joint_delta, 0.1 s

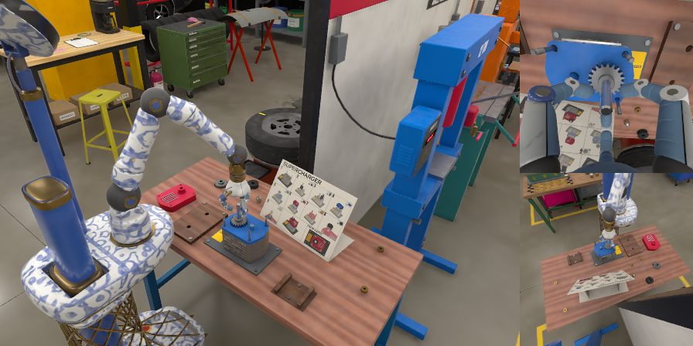R joints 10 23 -30 116 15 45 -112, 385 -230 190, -2 -1 -100, 44 90 -1, 42, tips 0 -28 132, 25 15 133, -26 15 134. Torso joints 589. Base. Camera -464 -991 1124, 66 51 -55, 61 -79 0

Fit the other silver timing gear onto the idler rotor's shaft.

R482461485477469557539502t500497500i502501499m499501499 B500500500
